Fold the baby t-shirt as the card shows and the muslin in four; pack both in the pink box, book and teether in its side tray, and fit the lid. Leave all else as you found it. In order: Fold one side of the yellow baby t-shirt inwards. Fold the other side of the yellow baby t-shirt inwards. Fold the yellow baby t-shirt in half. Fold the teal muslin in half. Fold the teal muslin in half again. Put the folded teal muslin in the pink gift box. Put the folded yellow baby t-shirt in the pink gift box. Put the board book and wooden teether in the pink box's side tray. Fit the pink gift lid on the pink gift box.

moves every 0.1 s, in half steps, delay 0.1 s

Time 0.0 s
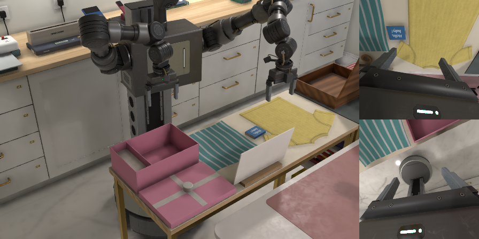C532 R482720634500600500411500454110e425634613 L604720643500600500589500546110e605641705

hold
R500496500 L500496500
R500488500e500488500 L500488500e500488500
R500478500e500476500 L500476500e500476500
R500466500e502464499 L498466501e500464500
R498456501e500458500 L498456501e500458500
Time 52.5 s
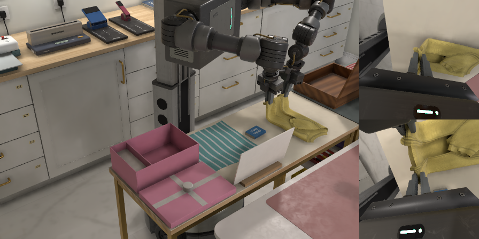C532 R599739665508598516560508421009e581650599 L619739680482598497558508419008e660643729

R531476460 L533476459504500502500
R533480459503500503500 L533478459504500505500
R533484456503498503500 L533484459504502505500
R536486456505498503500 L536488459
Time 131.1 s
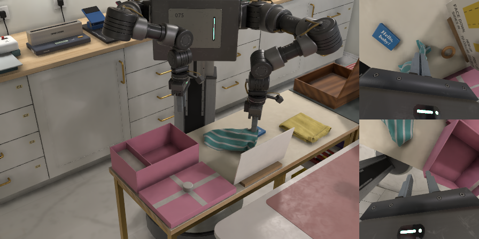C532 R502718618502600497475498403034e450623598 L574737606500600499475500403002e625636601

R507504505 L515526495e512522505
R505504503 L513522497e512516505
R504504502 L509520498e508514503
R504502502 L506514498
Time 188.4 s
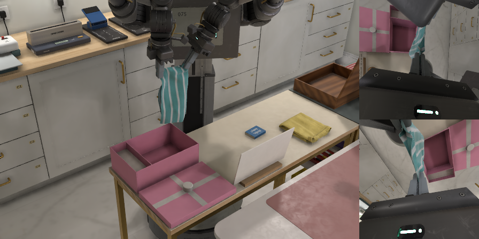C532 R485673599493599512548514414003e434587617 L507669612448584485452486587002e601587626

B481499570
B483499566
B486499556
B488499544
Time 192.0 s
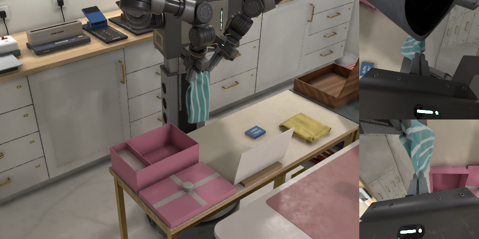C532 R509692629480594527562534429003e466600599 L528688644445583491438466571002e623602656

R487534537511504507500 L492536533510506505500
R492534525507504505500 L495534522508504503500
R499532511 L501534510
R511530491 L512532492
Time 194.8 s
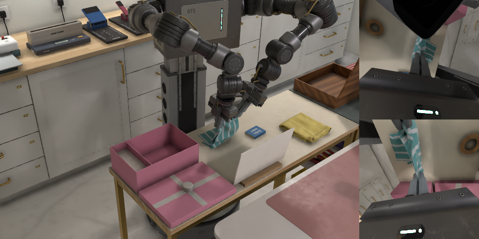C532 R537729599486597521561525425003e493627595 L557726614449585488439475575002e636632653

R520538477497500497500 L519536479496500498500
R519538479497500497500 L519538479497500497500
R516538479496500495500 L519538479497500497500e495522494
R516538479 L516540479497500497500e493520492
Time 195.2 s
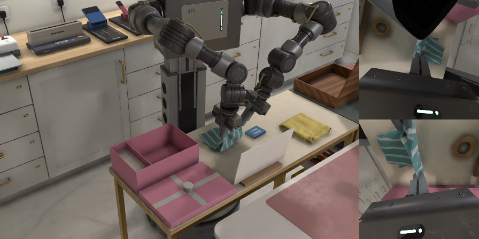C532 R541737595488597520562523425003e497634595 L561733610451586486438477575002e636638652

R517538480497500497500e518538506 L516540481
R517540480e520542504 L516540481497500497500
R516540481497500500500e521544506 L517540483
R516538481496500498500e516542507 L516536481
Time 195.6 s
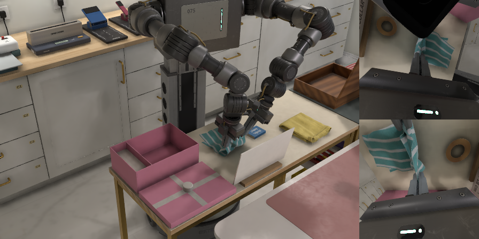C532 R544745590490598518562521424003e501641596 L564741606452586485438479576002e635643651

R513534484e514540507 L514534485497498500500e504534502
R511530485 L512530487496498498500e505538503
R511526488499500498500 L511528491497500497500e503534503
R511524491497500497500 L509524489
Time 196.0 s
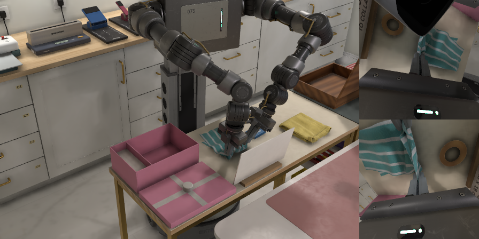C532 R547752587490598517562519424003e505649598 L566748603453587483438481576002e634649651

R506520492 L506520492499500498500
R505518493 L505518493
R505512493 L505512496
hold
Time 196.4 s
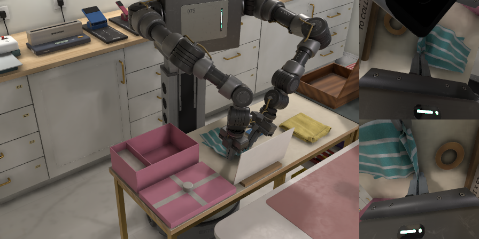C532 R548756585492598516563518424003e507653599 L568752601454587482437482576002e634653651

L503502500
hold
hold
hold
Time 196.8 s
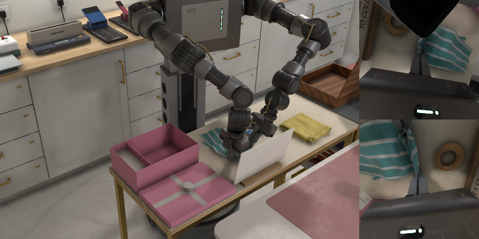C532 R548756585492598516563518424003e507654600 L568753601454587482437482576002e634654651

R500500500499500498523
hold
hold
hold
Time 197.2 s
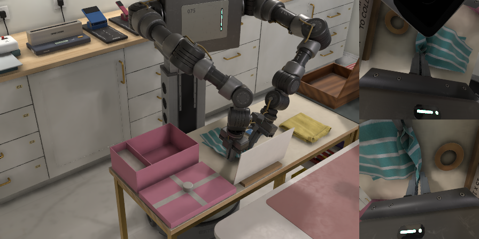C532 R548756585492598515563517424015e507654599 L568753601454587482437482576002e634654651

R500500500
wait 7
R501502502
hold
hold
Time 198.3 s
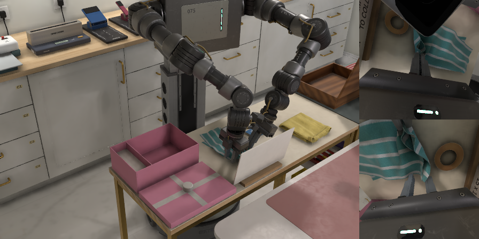C532 R548757585492598515563517424026e507654599 L568753601454587482437482576002e634654651

hold
R503488495
R505476490501500502500
R505466488
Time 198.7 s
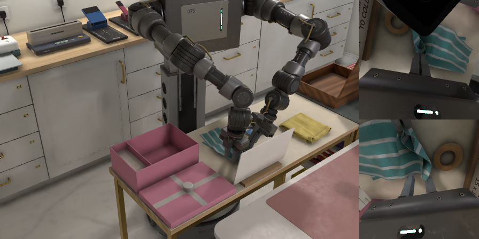C532 R549755585492598515563517424026e507654600 L568753601454587482437482576002e634654651

R502460490
R496450495497500500500
R488444505494496500500
R477448517490490498500
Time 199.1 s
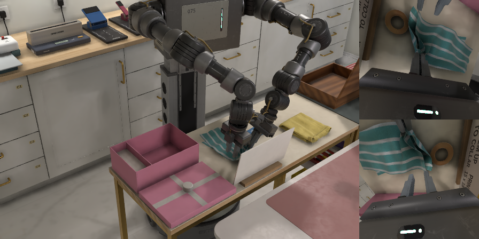C532 R549747583492599515563517424026e507648599 L568753601454587482437482576002e634654651

R471458530492486497500
R467472541493478495500
R466484550496472495500
R467492554498468494500
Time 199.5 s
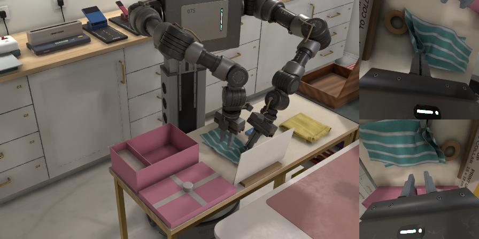C532 R543739590493599508572511432026e497639595 L568753601454587482437482576002e634654651

R469496559499468496500
R470496557499468496500
R473496555499468496500
R477498546499466496500
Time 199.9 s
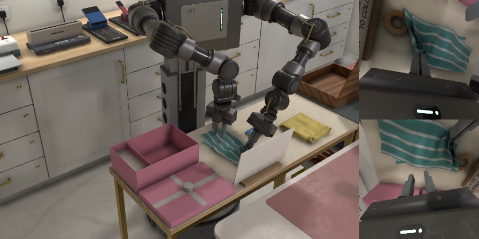C532 R537738601495600505586507449026e490635592 L568753601454587482437482576002e634654651

R480500544499466496500
R481502540500468497500
R484502537500468497500
R486504533499466498500
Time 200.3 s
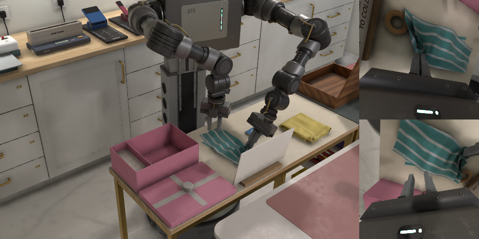C532 R533738610497600503595504470026e488634592 L568753601454587482437482576002e634654651

R488504532499468498500
R490506532499468498500
R490506532499468498500
R492506531499466498500
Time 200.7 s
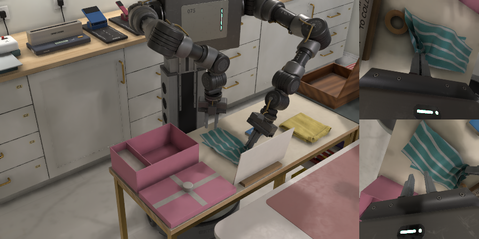C532 R531739616498600501600502493026e488634592 L568753601454587482437482576002e634654651

R491506529500466497500
R492508528500468497500
R492510528499468498500e514502504
R494512526499468498500e518500506
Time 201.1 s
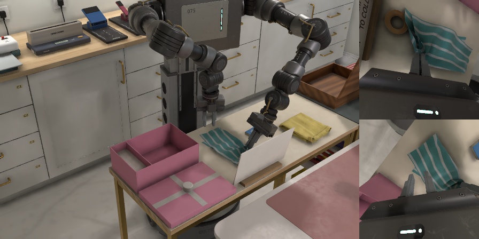C532 R529741622499600500599501516026e490635592 L568753601454587482437482576002e634654651

R494512526500466500500e514508504
R494514526500470500500e513510502
R494514524500472500500
R496514517500476500500
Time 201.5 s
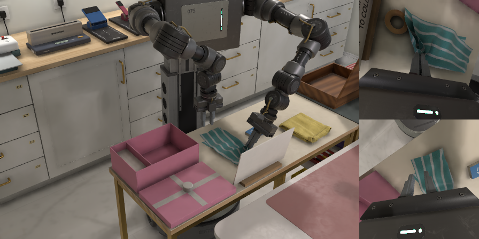C532 R528743627500600500593501537026e493637593 L568753601454587482437482576002e634654651

R496518517500478500500
R496516514500480500500
R498514513500484500500
R499510508500488500500
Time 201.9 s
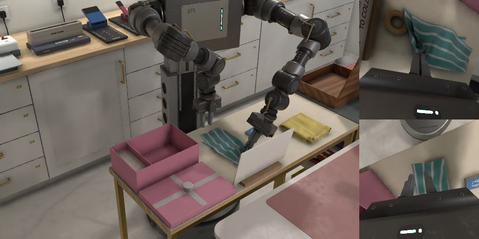C532 R527747630499600500586501551026e496639594 L568753601454587482437482576002e634654651

R499508508500490500500
hold
hold
hold
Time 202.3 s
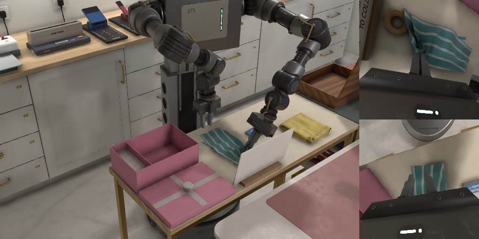C532 R527748632499600500583501556026e497641594 L568753601454587482437482576002e634654651

R500508500500502500500
R497516500500504500500
R497526500500508500500
R499530498500510500500
R497532500502510499500
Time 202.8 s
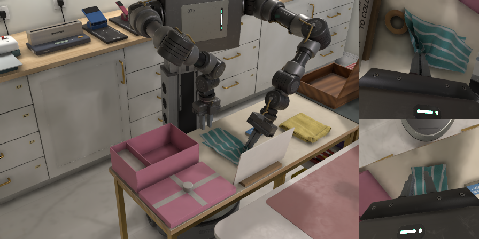C532 R527751632499600500584501554026e497644594 L568753601454587482437482576002e634654651

R497530500502510499500
R497526500500510500500
R500520500
R501512502500504500500
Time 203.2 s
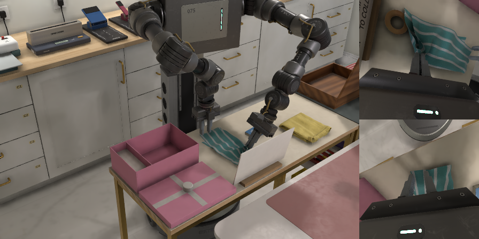C532 R527757631500600500588500548026e496650594 L568753601454587482437482576002e634654651

hold
hold
hold
R498500501
R498502501
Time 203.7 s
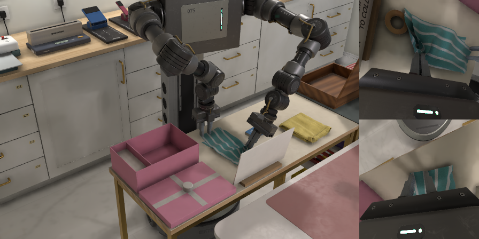C532 R527759631500600500589500546026e496651594 L568753601454587482437482576002e634654651

R500504500
R500506500
R500506500
hold
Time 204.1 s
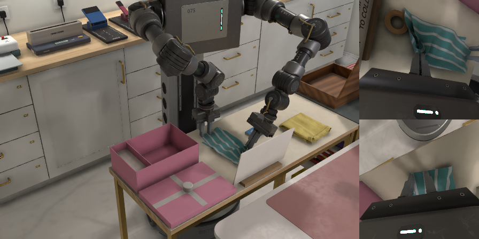C532 R527759632500600500589500546026e496652594 L568753601454587482437482576002e634654651

R500506500
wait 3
R500504500500500500497
hold
hold
R498504501500500500497
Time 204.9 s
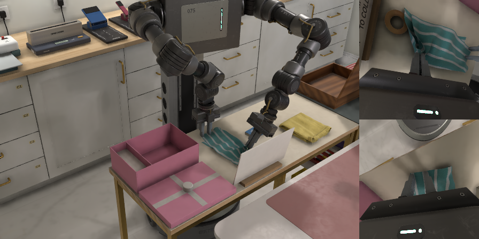C532 R527759632500600500589500546023e496652594 L568753601454587482437482576002e634654651

hold
R498504501500500500497
hold
R500506500500500500497
